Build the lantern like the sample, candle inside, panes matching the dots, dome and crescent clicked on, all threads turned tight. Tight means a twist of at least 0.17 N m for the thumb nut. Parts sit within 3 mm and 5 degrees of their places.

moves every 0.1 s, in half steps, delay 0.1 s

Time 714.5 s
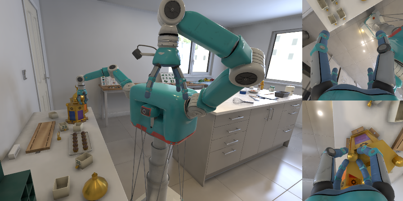C515 R350600576500600500400500504032t500477623i523500623m500523623r477500623e420528587 L512523365501600501429500570126t500573623i573500623m500427623r427500623e575502374

R500496500500496500500
hold
Rt500504500i497500500m500496500r503500500
R500498502500502500500t500505500i496500500m500495500r504500500
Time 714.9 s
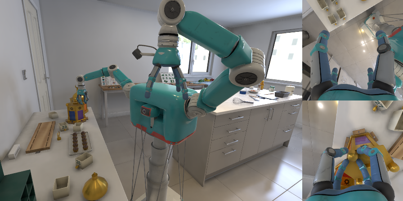C515 R350600576500600500400500500032t500477623i523500623m500523623r477500623e420528587 L512523365501600501429500570126t500573623i573500623m500427623r427500623e575502374

R500498502500506500500t500505500i496500500m500495500
R502498500500512500500t500505500i496500500m500495500r504500500
R502498500500518500500t500505500i496500500m500495500r504500500
R500498500500532502500t500499500i496500501m500499500r504500501e501506504
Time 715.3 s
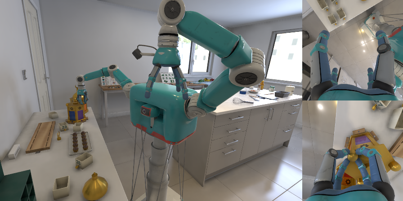C515 R350600576500600500400500506022t500483624i518500623m500518624r481500623e420527587 L512523365501600501429500570126t500573623i573500623m500427623r427500623e575502374

R500498500500550502500t500501499i499500500m500497499r501500500
R500498500500572500500t500513493i485500492m500483491r515500492
R500500500500590500500t500524486i472500480m500470479r529500480
R500498500500596500500t500529480i464500470m500462469r536500470
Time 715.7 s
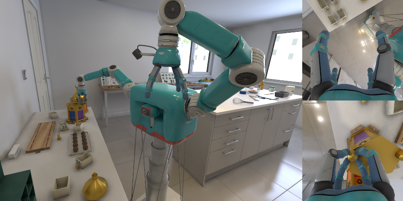C515 R350600576500600500413500549019t500484623i516500623m500516623r483500623e420528587 L512523365501600501429500570126t500573623i573500623m500427623r427500623e575502374

R500496500500596502500i466500473r535500472
R500496500500598502500t500527481m500463471
R500496500500598502500
R500496500500598502500
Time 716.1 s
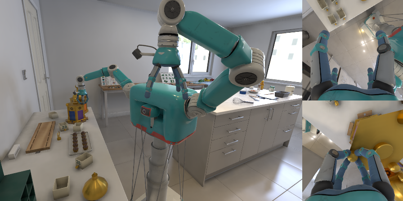C515 R350600576500600500468500595017t500485622i515500622m500516623r484500622e419527586 L512523365501600501429500570126t500573623i573500623m500427623r427500623e575502374

R500496500500598502500
R500496500500598500500
R500496500500598500500e500504502
R502496500500598502500
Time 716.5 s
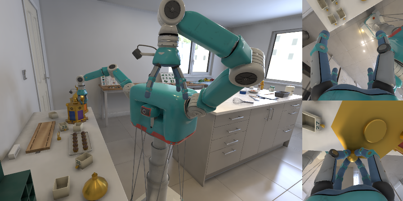C515 R350600576500600500541500591017t500485622i515500622m500516623r484500622e419527586 L512523365501600501429500570126t500573623i573500623m500427623r427500623e575502374

R502496500500598502500
R500496500500598500500
R500496500502598500500
R502496500502598500500
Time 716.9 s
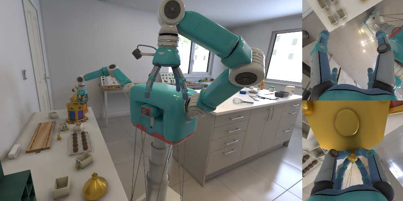C515 R350600576500600500592500540017t500485622i515500622m500516623r484500622e419526586 L512523365501600501429500570126t500573623i573500623m500427623r427500623e575502374

R502496500500594502500
R500496500500580502500
R500496500500566500500
R500496500500558500500
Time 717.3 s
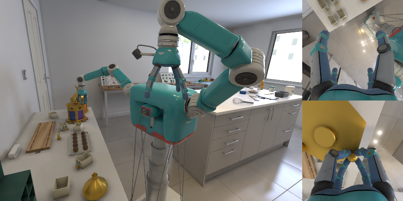C515 R350600576500600500597500476017t500485622i515500622m500516623r484500622e419525585 L512523365501600501429500570126t500573623i573500623m500427623r427500623e575502374

R500496500500556500500
R500496500500556502500
R500496500502558502500e501504504
R500496500502558500500
